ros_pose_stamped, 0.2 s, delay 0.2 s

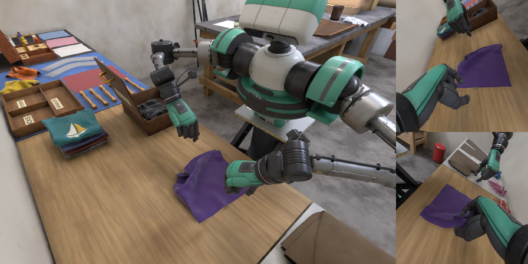R 371 -88 139, -11 -1 -99, 11 99 -2, 20, tips 15 22 124, 15 71 125, 7 43 74, -10 40 66, -22 39 60. L 411 173 134, -9 -4 -100, -34 94 0, 20, tips 15 -22 124, 16 -71 126, 6 -43 74, -10 -41 66, -21 -39 59. Base. Camera 749 384 641, -51 -59 -63, -75 66 0
right_pose: {position: {x: 0.3715, y: -0.0882, z: 0.1386}, orientation: {x: -0.056, y: -0.997, z: 0.008, w: 0.056}}
right_gripper: {position: 0.0199}
right_thumb: {thumb_x: 0.0149, thumb_y: 0.0224, thumb_z: 0.1243}
right_index: {index_x: 0.0154, index_y: 0.0713, index_z: 0.1253}
right_middle: {middle_x: 0.0065, middle_y: 0.0433, middle_z: 0.0744}
right_ring: {ring_x: -0.0100, ring_y: 0.0403, ring_z: 0.0662}
right_little: {little_x: -0.0216, little_y: 0.0390, little_z: 0.0598}
left_pose: {position: {x: 0.4106, y: 0.1734, z: 0.1336}, orientation: {x: 0.173, y: -0.984, z: 0.010, w: 0.048}}
left_gripper: {position: 0.0197}
left_thumb: {thumb_x: 0.0147, thumb_y: -0.0224, thumb_z: 0.1243}
left_index: {index_x: 0.0156, index_y: -0.0708, index_z: 0.1256}
left_middle: {middle_x: 0.0061, middle_y: -0.0434, middle_z: 0.0742}
left_ring: {ring_x: -0.0102, ring_y: -0.0405, ring_z: 0.0658}
left_little: {little_x: -0.0211, little_y: -0.0390, little_z: 0.0595}
base: {forward: 0.0000, left: 0.0000, turn_left: 0.000}

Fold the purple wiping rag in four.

right_pose: {position: {x: 0.3910, y: -0.0877, z: 0.1373}, orientation: {x: -0.204, y: -0.977, z: 0.003, w: 0.053}}
right_gripper: {position: 0.0201}
right_thumb: {thumb_x: 0.0149, thumb_y: 0.0221, thumb_z: 0.1243}
right_index: {index_x: 0.0152, index_y: 0.0706, index_z: 0.1253}
right_middle: {middle_x: 0.0065, middle_y: 0.0436, middle_z: 0.0740}
right_ring: {ring_x: -0.0100, ring_y: 0.0403, ring_z: 0.0663}
right_little: {little_x: -0.0214, little_y: 0.0390, little_z: 0.0598}
left_pose: {position: {x: 0.4349, y: 0.1723, z: 0.1323}, orientation: {x: 0.291, y: -0.955, z: 0.014, w: 0.045}}
left_gripper: {position: 0.0200}
left_thumb: {thumb_x: 0.0150, thumb_y: -0.0228, thumb_z: 0.1243}
left_index: {index_x: 0.0155, index_y: -0.0709, index_z: 0.1256}
left_middle: {middle_x: 0.0060, middle_y: -0.0432, middle_z: 0.0742}
left_ring: {ring_x: -0.0103, ring_y: -0.0406, ring_z: 0.0655}
left_little: {little_x: -0.0213, little_y: -0.0395, little_z: 0.0591}
base: {forward: -0.0001, left: -0.0001, turn_left: 0.000}
